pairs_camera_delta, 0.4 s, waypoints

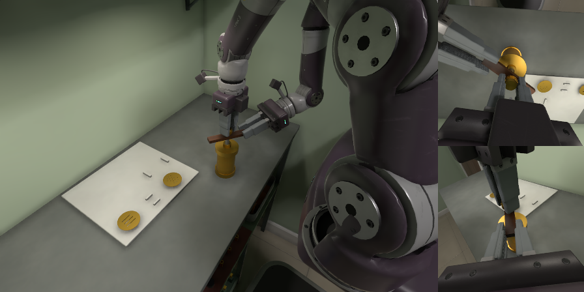R 77 -45 708, -87 49 -4, -37 -60 71, 19. L 26 -49 678, -4 76 65, -62 49 -61, 23. Base. Camera 575, 4 -76 -65

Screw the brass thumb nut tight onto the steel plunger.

R: position x=+0 y=+0 z=+0 rotation rx=+0.0 ry=+0.0 rz=-0.1 grip=-19 | L: position x=-1 y=+1 z=+1 rotation rx=-0.7 ry=+13.4 rz=+11.4 grip=+15 | base forward=+0 left=+0 turn_left=+0.0
